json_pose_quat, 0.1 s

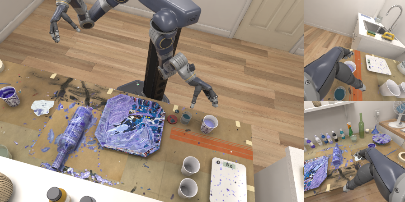R 449 -58 1066, -17 68 -72, 97 26 1, 96, tips 15 -12 123, 21 106 124, 4 106 125, -13 107 122, -28 104 102. L 43 563 986, 32 73 -60, 91 -41 0, 96, tips 15 12 123, 21 -106 124, 4 -106 125, -13 -107 122, -28 -104 102. Camera 625 857 1784, -38 -44 -81, -84 52 12
{"right": {"position": [0.449, -0.058, 1.066], "rotation": [0.296, -0.564, -0.735, -0.233], "gripper": 0.096, "thumb": [0.015, -0.012, 0.123], "index": [0.021, 0.106, 0.124], "middle": [0.004, 0.106, 0.125], "ring": [-0.013, 0.107, 0.122], "little": [-0.028, 0.104, 0.102]}, "left": {"position": [0.043, 0.563, 0.986], "rotation": [0.246, -0.750, -0.487, -0.375], "gripper": 0.096, "thumb": [0.015, 0.012, 0.123], "index": [0.021, -0.106, 0.124], "middle": [0.004, -0.106, 0.125], "ring": [-0.013, -0.107, 0.122], "little": [-0.028, -0.104, 0.102]}}

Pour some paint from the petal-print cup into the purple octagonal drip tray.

{"left": {"position": [0.041, 0.563, 0.985], "rotation": [0.245, -0.751, -0.485, -0.375]}}
